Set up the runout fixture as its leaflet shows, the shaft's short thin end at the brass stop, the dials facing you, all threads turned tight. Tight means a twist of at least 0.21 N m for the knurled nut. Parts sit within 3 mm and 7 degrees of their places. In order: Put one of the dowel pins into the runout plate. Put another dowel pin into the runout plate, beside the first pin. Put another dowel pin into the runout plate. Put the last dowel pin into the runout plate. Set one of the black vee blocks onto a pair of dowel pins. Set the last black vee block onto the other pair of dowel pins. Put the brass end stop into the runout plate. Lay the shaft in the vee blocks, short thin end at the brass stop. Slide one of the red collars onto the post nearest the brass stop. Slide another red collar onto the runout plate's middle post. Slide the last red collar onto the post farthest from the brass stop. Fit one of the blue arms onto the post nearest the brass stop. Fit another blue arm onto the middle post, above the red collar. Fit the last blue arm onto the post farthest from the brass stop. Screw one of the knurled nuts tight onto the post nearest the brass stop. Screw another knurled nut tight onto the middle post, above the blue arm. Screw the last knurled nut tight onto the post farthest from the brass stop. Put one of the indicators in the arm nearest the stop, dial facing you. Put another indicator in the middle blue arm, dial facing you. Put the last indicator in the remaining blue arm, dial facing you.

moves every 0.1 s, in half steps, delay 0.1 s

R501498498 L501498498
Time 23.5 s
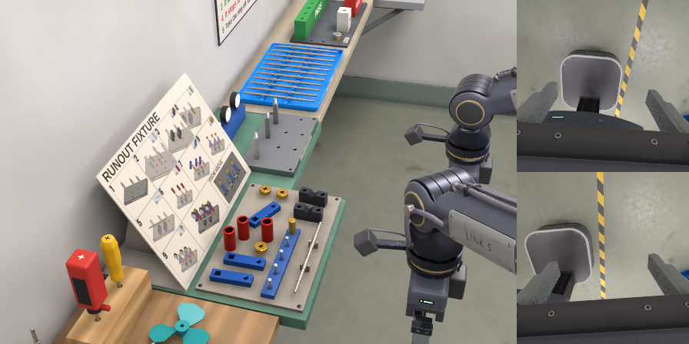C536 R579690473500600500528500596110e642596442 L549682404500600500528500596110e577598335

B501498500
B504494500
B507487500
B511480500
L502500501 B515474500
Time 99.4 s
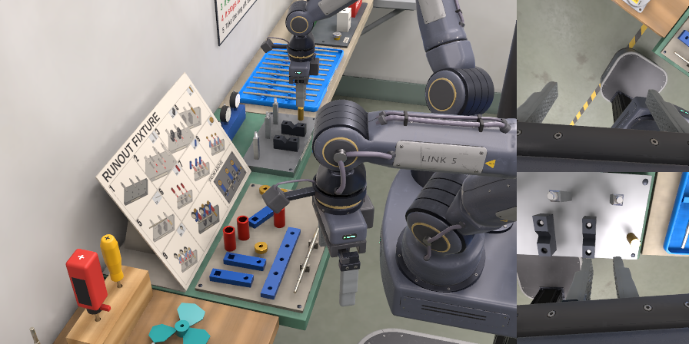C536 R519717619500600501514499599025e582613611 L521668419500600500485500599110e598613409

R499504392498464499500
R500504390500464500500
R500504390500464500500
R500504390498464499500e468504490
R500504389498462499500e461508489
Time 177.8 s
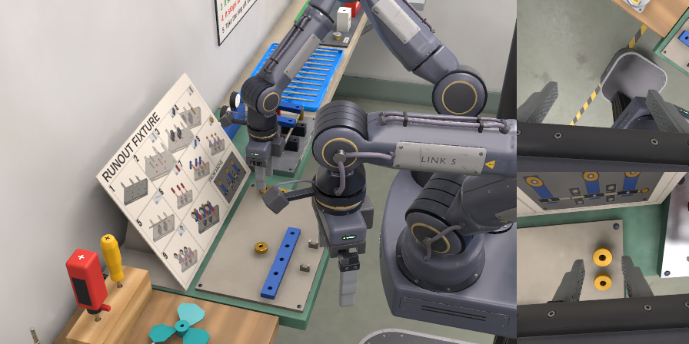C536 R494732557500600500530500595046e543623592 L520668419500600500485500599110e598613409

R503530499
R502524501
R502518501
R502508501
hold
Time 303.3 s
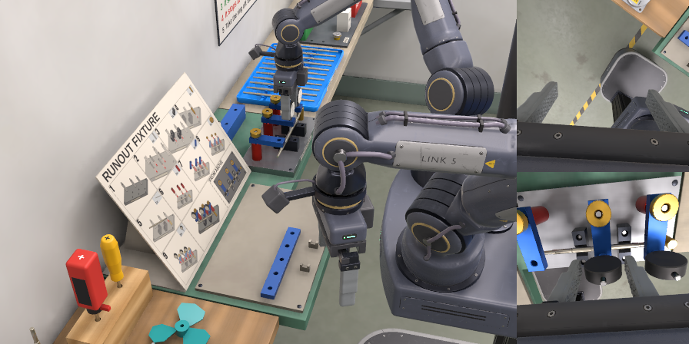C536 R511716609500600500531500595053e579620617 L521668419500600500485500599110e598613409

R503486499
R503470499e511492498
R498442499e519484490
R494422500e517476483
R471414497e498484482
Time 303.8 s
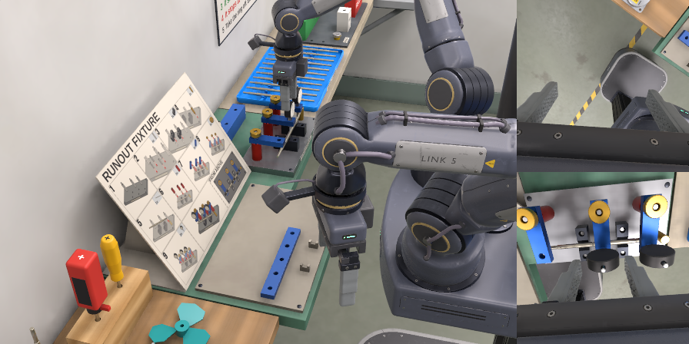C536 R510710609500600500531500595053e581618615 L521668419500600500485500599110e598613409

R446422494e471500491
R422448491500500500500e441522498
R403472490e416538500
R394490491e403548495
R392494490e400552482
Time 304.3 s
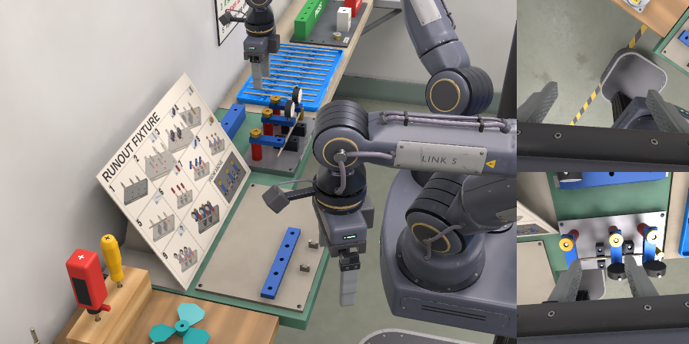C536 R491693608500600500531500595053e571620613 L521668419500600500485500599110e598613409

R395494489e401552472
R401496489
R420502490
R444510495
R467516498
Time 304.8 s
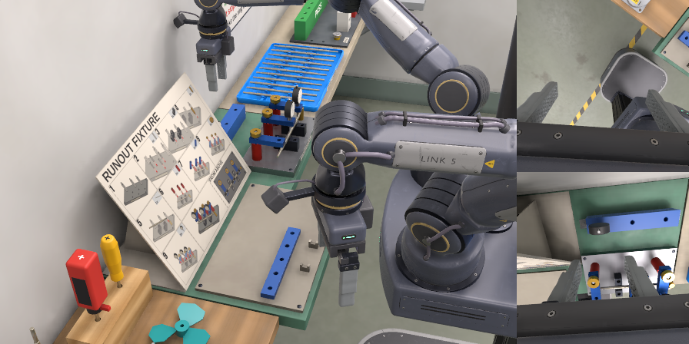C536 R466692605501600500531500595053e545634606 L520668419500600500485500599110e598613409

R487522499
R497516501
hold
hold
hold
R502508501
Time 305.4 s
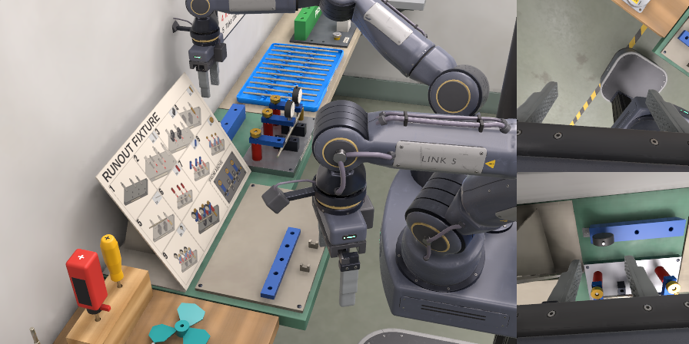C536 R462696605500600500531500595053e541638604 L521668419500600500485500599110e598613409

R503522499
R504540500
R504554501
R504562501
R503562499e499528514
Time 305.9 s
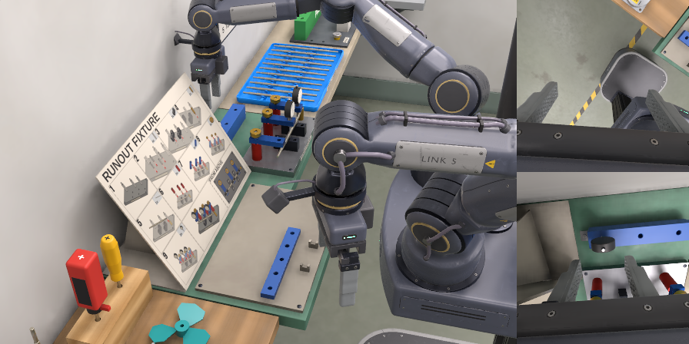C536 R463706605500600500531500595053e541640605 L521668419500600500485500599110e598613409

R503564499497500501500
R503562499
R502552501
R503546499
R502534501
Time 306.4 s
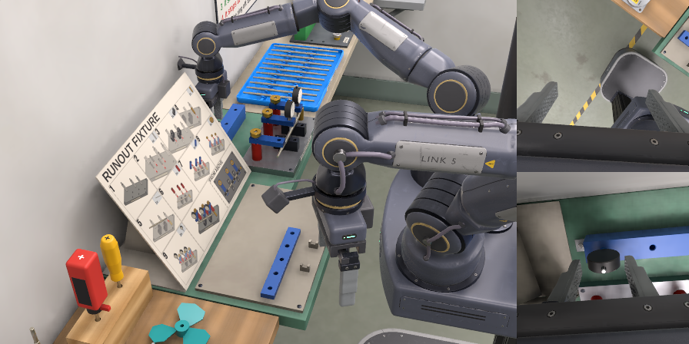C536 R463722605500600499531501595053e540647609 L521668419500600500485500599110e598613409

R502522501
hold
hold
hold
R502498501500500500460
R502498501500500500460
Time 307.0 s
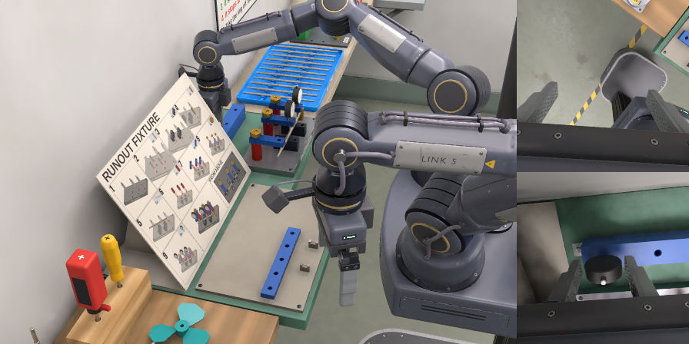C536 R463726605500600499531501595053e539649609 L521668419500600500485500599110e598613409

R503498499500500500460
R503498499500500500460
R502498501500500500490
R502498501500500500490
R500498500500500500490
hold
R503498499
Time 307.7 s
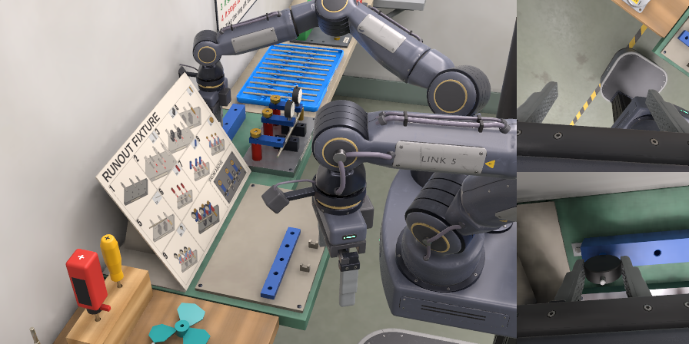C536 R463726605500600499531501595043e539649609 L521668419500600500485500599110e598613409

hold
hold
hold
hold
R502486501
R502470501
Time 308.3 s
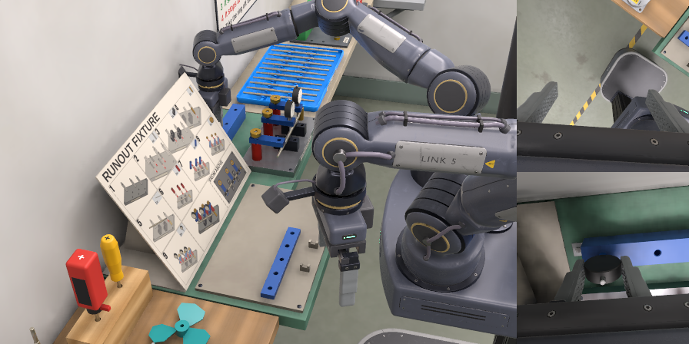C536 R463726605500600499531501595043e539649609 L520668419500600500485500599110e598613409

R502442501
R503420499
R503402499e509466488
R503398499e507470488
R504412500
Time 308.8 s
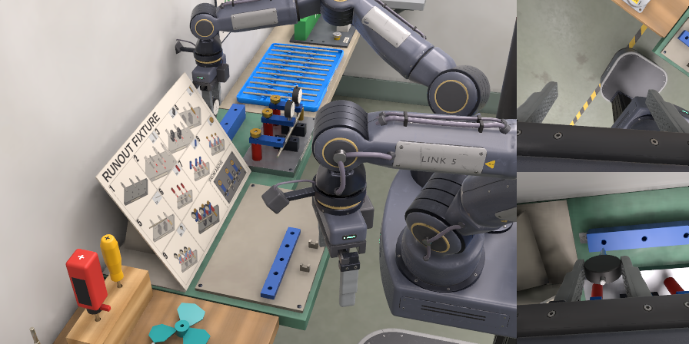C536 R463707605500600499531501595043e541642607 L521668419500600500485500599110e598613409

R508430497
R525454490
R543476482
R564494473
R578506466
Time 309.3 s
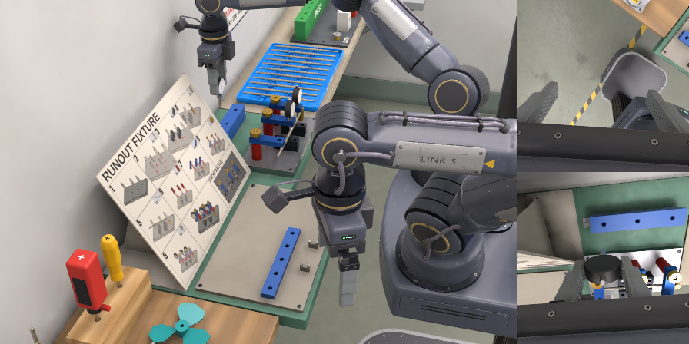C536 R468694603500600500531500595043e546633606 L520668419500600500485500599110e598613409

R591512458e572456524
R595514455
R596514458
R593514459
R576516465
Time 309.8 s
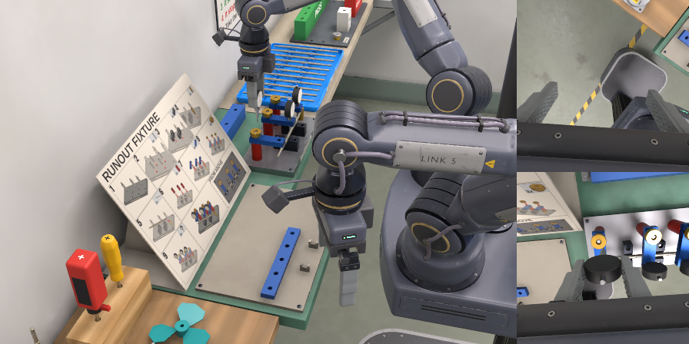C536 R493698591500600500531500595043e565621610 L521668419500600500485500599110e598613409

R555520474
R532524484e515498506
R516524493
R504514500
hold
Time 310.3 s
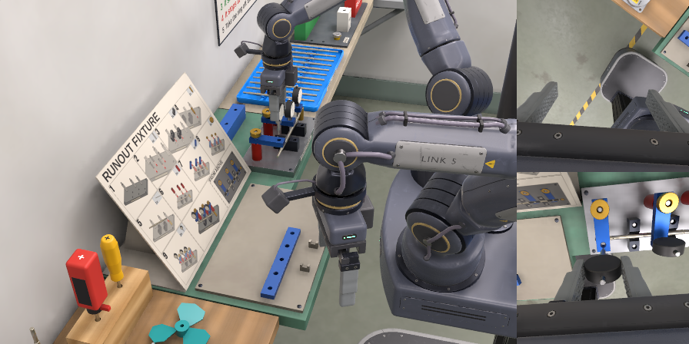C536 R503704586500600499531501595043e572617610 L521668419500600500485500599110e598613409

hold
hold
R503508499
R503518499
R502524501
R500526500499500502500
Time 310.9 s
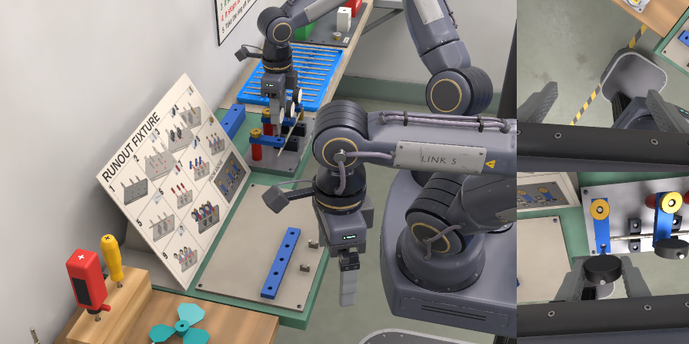C536 R503706586500600499531501595043e571618611 L521668419500600500485500599110e598613409

R501526498
R503522499
R502520501
R502520501
R502516501
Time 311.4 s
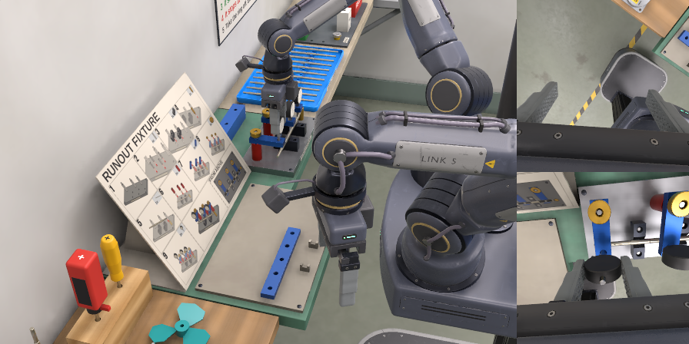C536 R503713586500600499531501595043e569620612 L521668419500600500485500599110e598613409

R503514499
hold
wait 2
R502500501500500500510
hold
hold
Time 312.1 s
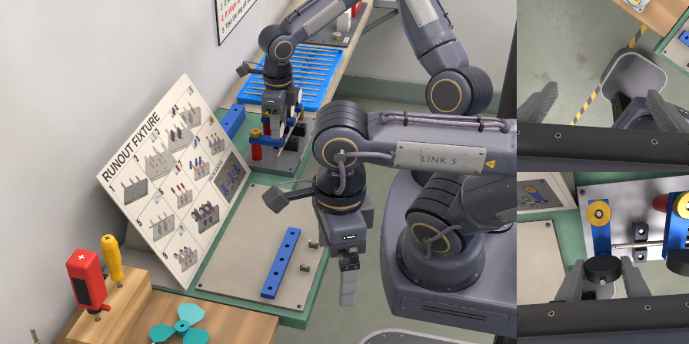C536 R503716586499600499531501595043e568621612 L521668419500600500485500599110e598613409

hold
hold
hold
R501496498
R501486498
R502470501
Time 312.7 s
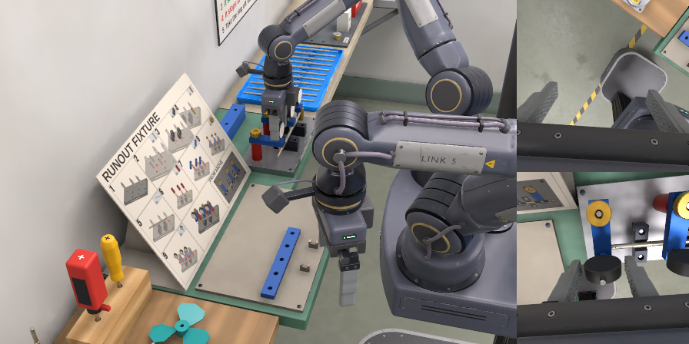C536 R503716586500600499531501595053e568621612 L521668419500600500485500599110e598613409

R506444502e524482494
R509422504e536474490
R527412513e553460484
R550416521500500500540e573454479
R571436532500500500540
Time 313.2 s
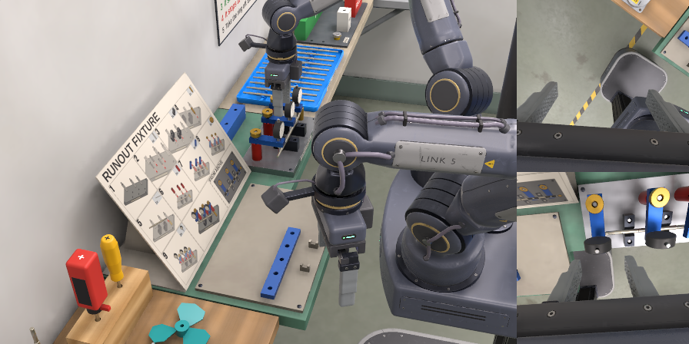C536 R507698588499600499531501595053e576614610 L520668419500600500485500599110e598613409

R585458540501500498540
R589472541501500498540
R582482538500500500540
R568492531500500500533
R550500521
